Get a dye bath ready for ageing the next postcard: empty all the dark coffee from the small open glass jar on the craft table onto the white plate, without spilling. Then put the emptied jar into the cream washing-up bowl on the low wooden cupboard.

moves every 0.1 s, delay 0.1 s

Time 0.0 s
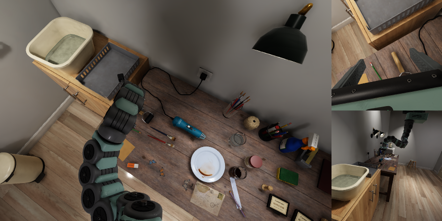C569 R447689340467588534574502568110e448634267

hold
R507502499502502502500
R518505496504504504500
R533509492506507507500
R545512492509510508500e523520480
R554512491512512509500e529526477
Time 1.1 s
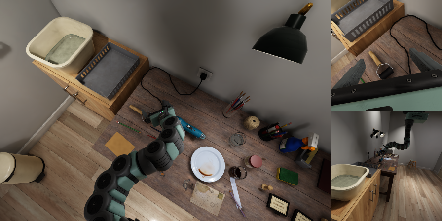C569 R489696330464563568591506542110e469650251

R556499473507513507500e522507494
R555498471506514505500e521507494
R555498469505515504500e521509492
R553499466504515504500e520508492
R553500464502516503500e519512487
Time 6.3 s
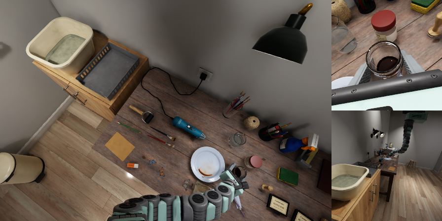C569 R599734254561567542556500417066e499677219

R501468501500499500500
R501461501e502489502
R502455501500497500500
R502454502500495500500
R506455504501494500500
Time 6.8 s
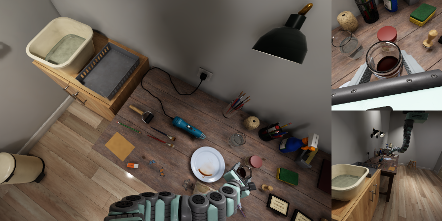C569 R599715254560568543558499419066e500671221

R509460505501495500500e521489498
R512471505500496500500
R512481505
R509490503
hold
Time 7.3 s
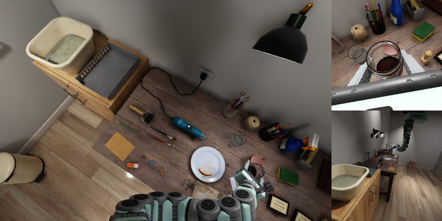C569 R604699256557568546564499423066e509666221

R499500500
hold
hold
R492500500498497498500
R484500500496494495500
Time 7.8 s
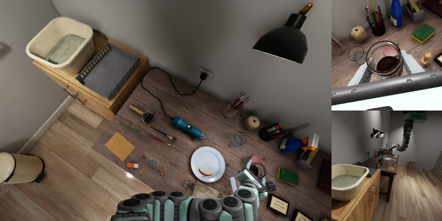C569 R604699256557567547564499423066e508667221

R475502500492490493500
R472503501489487491500
R471506501487485489500e473502475
R471511501486483489500
R474516501486483488500
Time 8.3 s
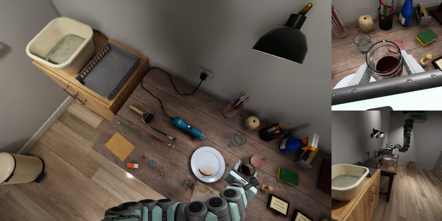C569 R590702256557567546577476441066e495668211

R478519502487483488500
R479523503486483488500
R483524504486483488500
R487525504487484487500e496500471
R489526504488484486500
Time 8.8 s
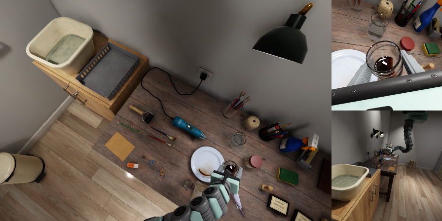C569 R580713258558566547581447475066e488668196

R492523505488484486500
R495521506488485486500
R498517506489487487500
R499513505490488488500
R500509504492490489500
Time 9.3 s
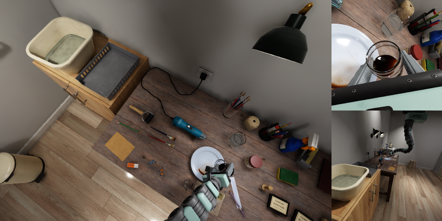C569 R577724261561562550567427509066e489670189

R501504504493491490500
R501502504494492491500
R501502503494493492500
R500501502495494493500
R500501502495495494500
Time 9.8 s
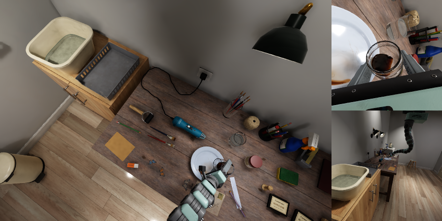C569 R577726262563558552551419528066e491671188

R500501502496496495500
R500500502496496495500
R500499502496496495500
R500499502497496495500
R500499503497496495500
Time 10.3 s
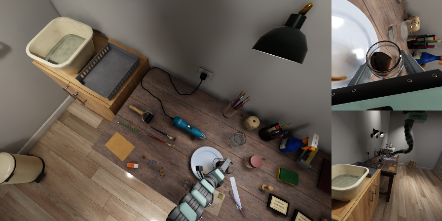C569 R577726263564556553541417537066e491672187

R500499502497496494500
R500499503496496494500
R499499502496496495500
R499499502496496495500
R499500501497497495500
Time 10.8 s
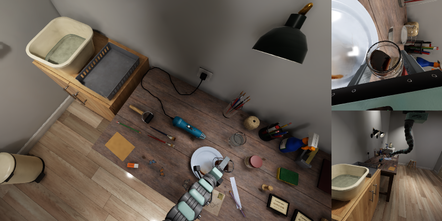C569 R577726265566553554530416545066e490672187

R500500502496497494500
R500500502496496495500
R500499502496496495500
R499499501497496495500
R498499502497497494500
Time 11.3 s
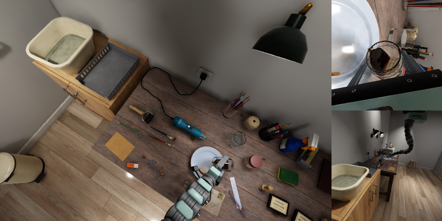C569 R577726265567550555519417553066e489673188

R499500502496497494500
R498500502496497495500
R499500501496496495500
R498500501496496494500
R498500502496496494500
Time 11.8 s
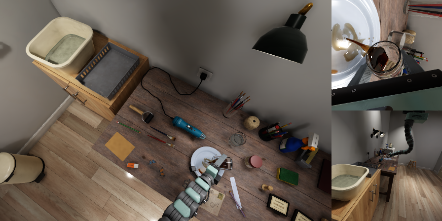C569 R576726266568547556507420559066e487674189

R497499502496497494500
R498499502496497494500
R497500502495496494500
R498500502495496494500
R497499502495496493500
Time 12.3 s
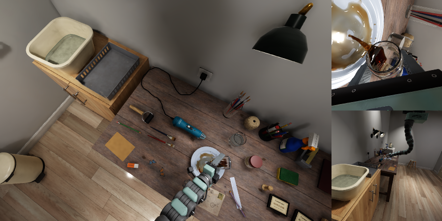C569 R575726267570544557494425566066e485676190

R497499502495496493500
R497499502494496493500
R497499503494496492500
R496499503494495491500
R496499502493495491500
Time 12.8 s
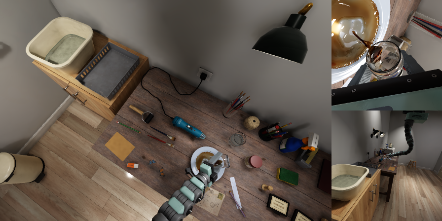C569 R573726269571541557480433572066e481677192

R496499501492494490500
R495498502491494489500
R495498502490494489500
R495497502490494489500
R497498501491495490500
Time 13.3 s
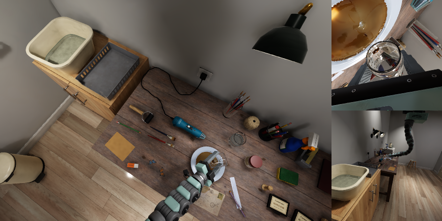C569 R571725270572536559461451578066e477678194

R497499501494497492500
R499500501497498496500
hold
hold
hold
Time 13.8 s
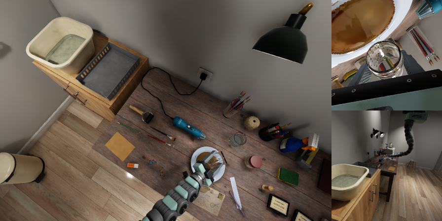C569 R570725270573534560453461579066e475678195

R501500500502502502500
R502500499505504506500
R504501498509506511500
R506502496512507514500
R508500496515509517500
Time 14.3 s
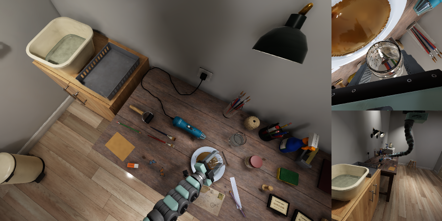C569 R571725269572537558463449578066e478677193

R508497496516511519500
R509490495516512520500
R510483495516513521500e521485486
R509479494517514522500e522481485
R506474496517514523500e519479488
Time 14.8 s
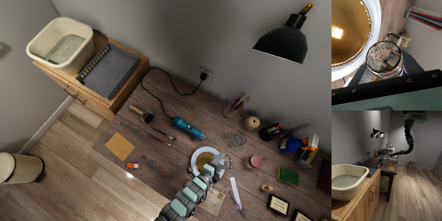C569 R576721267569546555502422563066e488671187

R497469508517512524500e518478495
R488464524517509525500e518478502
R481464537515505523500
R476466544512501521500
R474467548510499518500
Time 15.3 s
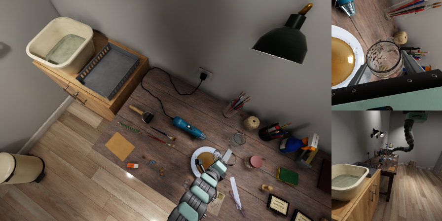C569 R571704276556558559546419536066e496662190

R475469548508497516500e516499531
R479478540505497513500e515500527
R485485529503498509500e511500522
R487488524503498507500e509500518
R489489523503498506500e518495510
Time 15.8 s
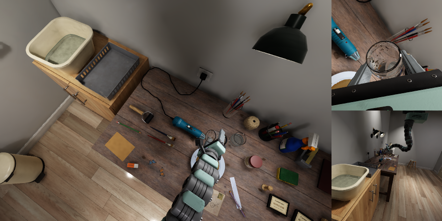C569 R559693296540563567563429530066e502662203

R487489526503498507500e536485502
R482488532502498509500e549476504
R477484538502497511500e549474515
R473481545503497513500e537483531
R470482548503497515500e522495544
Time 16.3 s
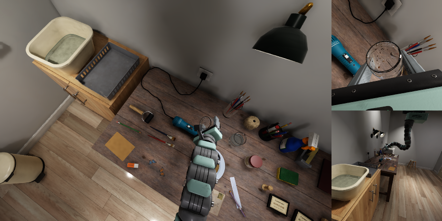C569 R550686312527565571573438530066e522653210

R468482552502497515500e512501553
R468483553501497515500e506502557
R468485553501498516500e502501558
R468487552501499517500e498500557
R467488552501501518500e493499556
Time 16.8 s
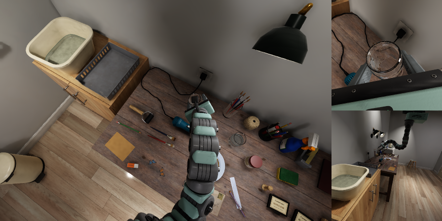C569 R534678339504568573586460531066e525653239

R467490551500504520500e489498555
R471494542499507520500e481499548
R479495531498509519500e476501539
R487498517498509515500e474502526
R494499508498508510500e481501514
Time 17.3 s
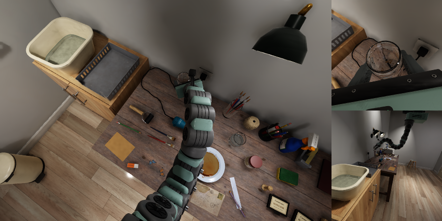C569 R519674361488567573597493523066e516653262

R498499502499505505500
R501499500500502502500
hold
hold
hold
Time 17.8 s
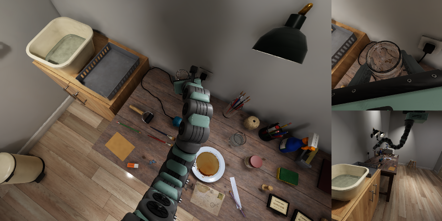C569 R518674362487567573599500517066e514653263

B500501500
B500504500
B500509500
B499515500
B499521500
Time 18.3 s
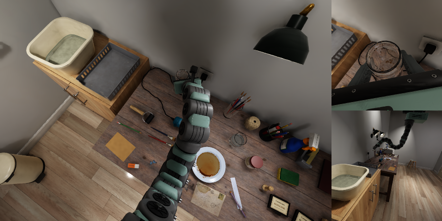C569 R518674362487567573599500517066e513653264

B499527500
B499532501
B498537501
B498542501
B498546500
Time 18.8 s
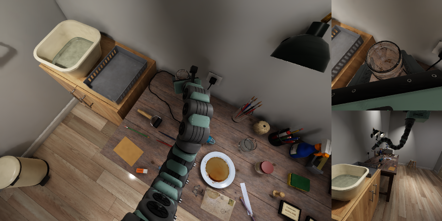C569 R518674362487567573599500517066e511653264

B498550500
B498554500
B497558501
B497562501
B497565501
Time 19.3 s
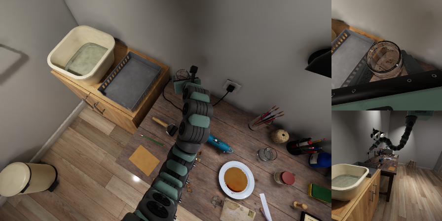C569 R518674362487567573599500517066e510653265

B497567501
B497569501
B497571501
B497572501
B497573500
